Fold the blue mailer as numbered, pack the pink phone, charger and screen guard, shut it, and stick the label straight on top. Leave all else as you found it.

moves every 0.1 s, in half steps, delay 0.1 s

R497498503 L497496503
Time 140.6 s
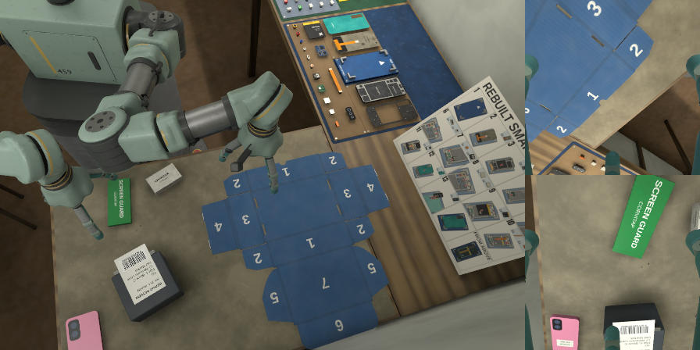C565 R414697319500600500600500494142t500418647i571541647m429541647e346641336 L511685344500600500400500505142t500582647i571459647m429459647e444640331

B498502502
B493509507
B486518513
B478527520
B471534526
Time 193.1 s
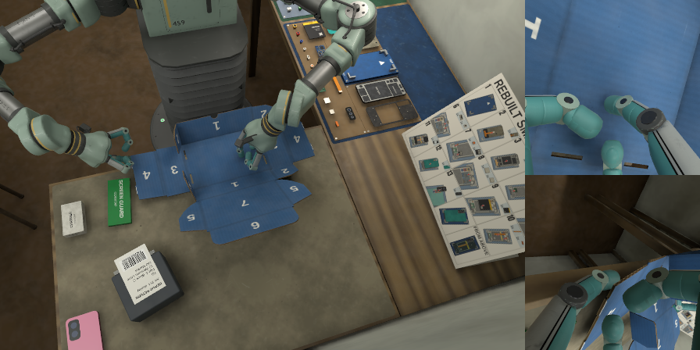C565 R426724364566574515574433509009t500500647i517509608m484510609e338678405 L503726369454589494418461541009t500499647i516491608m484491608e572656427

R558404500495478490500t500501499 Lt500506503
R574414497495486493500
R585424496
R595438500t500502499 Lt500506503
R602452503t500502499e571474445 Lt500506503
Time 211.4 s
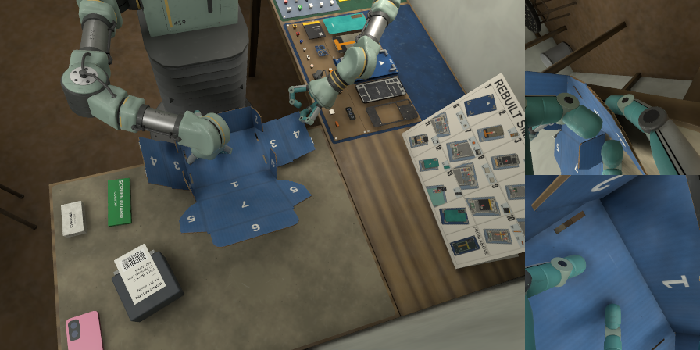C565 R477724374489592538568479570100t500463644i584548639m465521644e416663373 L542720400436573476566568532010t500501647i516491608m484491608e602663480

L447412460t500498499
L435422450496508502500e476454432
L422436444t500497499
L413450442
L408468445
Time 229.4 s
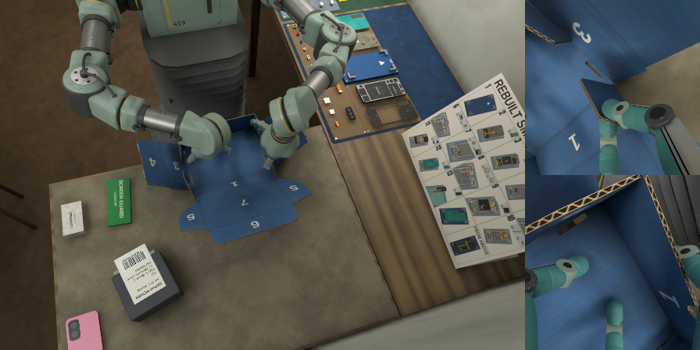C565 R476724373487592537569481570067t500466645i547527646m470520645e417663373 L524711360497599510600502505072t500497642i596445629m486487646e558663416

hold
Rm498499501
hold
R497498503500500500500
hold
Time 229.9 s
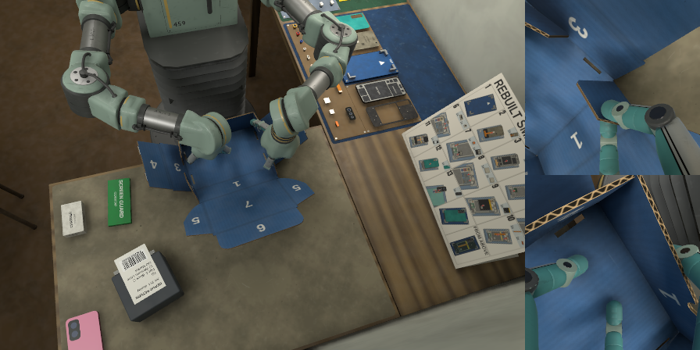C565 R476724373487592536568482571068t500465646i548527646m469520646e417662373 L525711360497599510600502505072t500496641i596445629m487487646e559663416

R499498502
hold
L498496506
Rt500496500i498500500m496500500 L490498518
Rt500490500i497499500m491503500 L481500534
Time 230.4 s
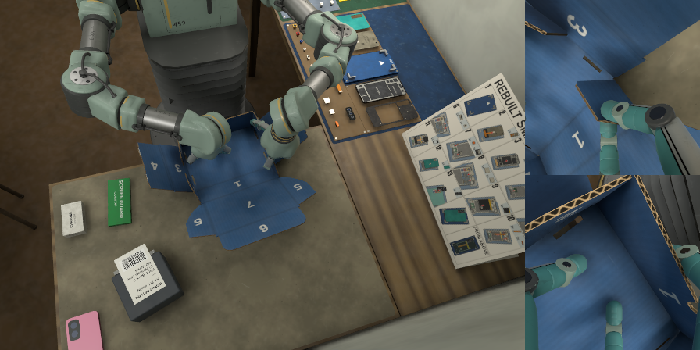C565 R476724373488592536568482571069t500464646i548527646m469520646e417662373 L524711360497599510600502505072t500496640i596445629m487487646e559663416

Rt500487500i496498500m488504500 L478506544
Rt500487500m488504500 L480512548
Rt500489500i496498500m490504500 L484518544
Rt500491501i496499501m490504501 L486522541497500500500
L490524533490500497500
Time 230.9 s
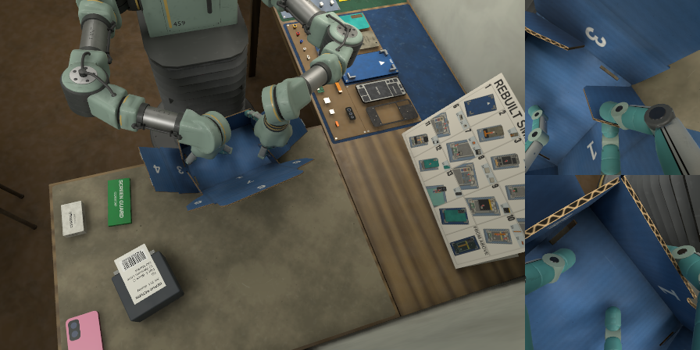C565 R476724373487593536568482571082t500451646i545525646m460524646e417662373 L520713369497600509600502505073t500495639i596445629m486489646e563666418

Rt500494500i496499500m491503501 L492522528480500493500
Rt500495500 L496520520472500489500
R499502502i497499500 L498516514469500490500
R496490507503500500500t500499500m498500501 L499514510478500492500
R494472513501500498500t500506500i491496500m507496500 Li496504505
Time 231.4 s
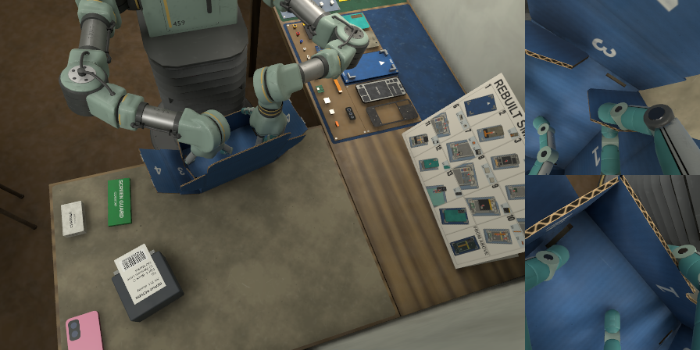C565 R476723373488593535568482571090t500446646i546526647m455525646e417662373 L519715373501600493600499505077t500493638i598442625m486489646e569671422

R491444516493500496500t500511500i486493499m515493499 Li494507508
R490418515481500494500t500514499i485492497m518491497 Li493509509
R487406515471500491500t500499500i505503500m496503500 Li492510510m510507495
R483412514469500490500 Li491511511
R487440510477500493500
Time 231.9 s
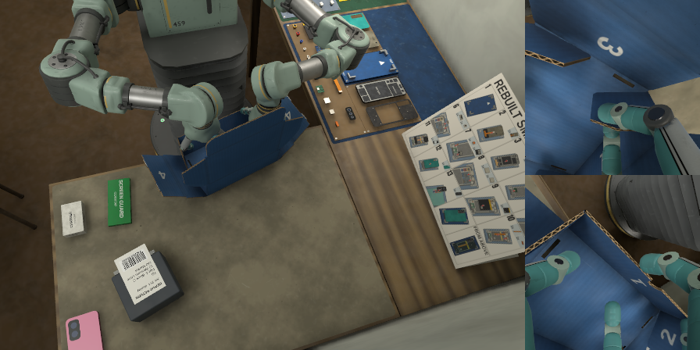C565 R474709376492597524567487573068t500455646i535521646m465520646e411654374 L519716374502600491600498506077t500493638i600443624m485491646e570672423

Ri505503500
R500492500 L504508498
hold
hold
R506508500504488501500
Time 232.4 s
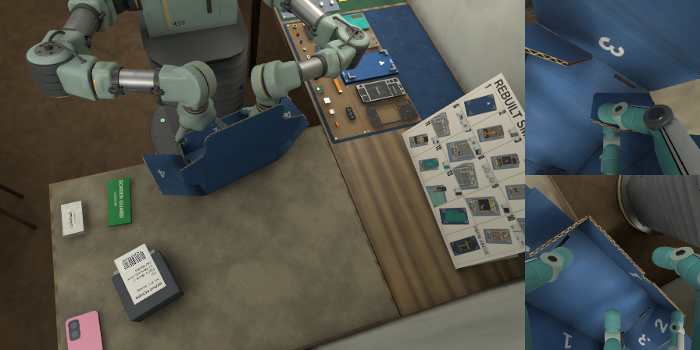C565 R473704376494598516567492573084t500450646i544525646m457525646e407648376 L518716374502600491600498506076t500493638i600444625m485491646e570672423

R511520499510474503500
R515536497513466506500
R517548496512468505500
R512562495507478504500
R508570494
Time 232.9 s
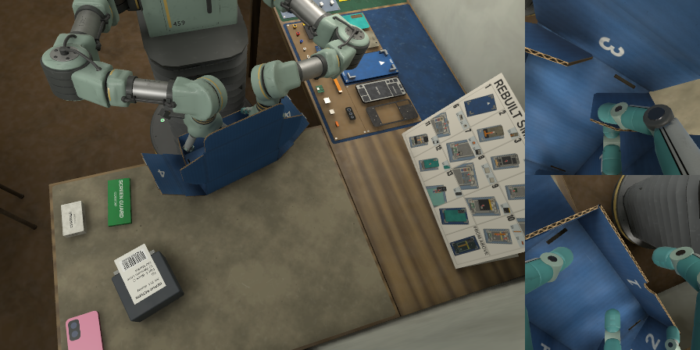C565 R475711375488597522553487584084t500450646i544525646m457525646e413650375 L518716374502600491600498506076t500493638i600444625m485491646e570672423

R505566494
R505556494
R504544495
R501534498 L504508498497500497500
R500522500 L505506497504500501500
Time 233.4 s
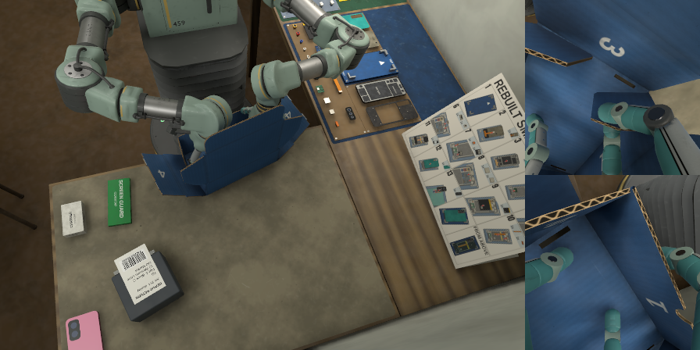C565 R476724374487597522551487585084t500450646i544525646m457525646e416659374 L518716374502600491600498506076t500493638i600444625m485491646e570672423

L504504495513502506500
Rt500499501 L504502493519502511500
Rm499499501 L501500493522504514500
Rm497499502 L498496496524502515500i500496499
Rm497498502 L498496499525500514500
